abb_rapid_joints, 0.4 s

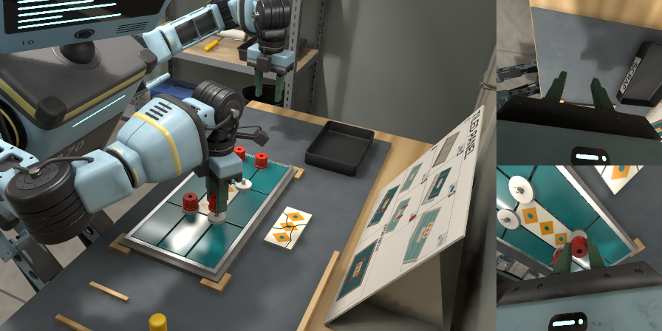R joints 131 22 -82 94 98 -101 -163, 510 -69 81, 0 0 -100, 83 -56 0, 28. L joints 154 68 -100 115 -72 102 133, 433 347 121, 1 1 -100, 100 -8 1, 47. Torso joints 326. Base. Camera 874 -727 666, -34 76 -55, 90 44 4
T_ROB_R: MoveAbsJ [130.6,21.8,-81.7,93.5,98.2,-100.9,-163.2], vmax, fine, tool0;
T_ROB_R: g_MoveTo 27.8;
T_ROB_L: MoveAbsJ [154.3,67.7,-100.4,114.7,-71.6,102.3,133.3], vmax, fine, tool0;
T_ROB_L: g_MoveTo 46.6;
Set_torso [325.8];
Set_base [0.0,0.0,0.0];

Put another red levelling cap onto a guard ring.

T_ROB_R: MoveAbsJ [130.1,21.7,-81.9,93.6,97.7,-100.5,-163.0], vmax, fine, tool0;
T_ROB_R: g_MoveTo 0.0;
Set_base [0.0,-0.2,0.0];
